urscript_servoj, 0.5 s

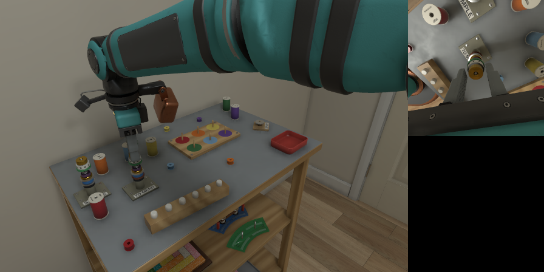R joints 0 5 99 0 76 109, 700 0 116, 0 0 -100, 94 -33 0, 34. Camera 183 214 456, 66 -56 -50, -66 -75 -3
servoj([-0.0010, 0.0801, 1.7315, -0.0028, 1.3248, 1.9096])
rq_move(176)

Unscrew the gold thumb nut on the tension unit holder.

servoj([-0.0018, 0.0819, 1.7302, -0.0043, 1.3266, 2.8884])
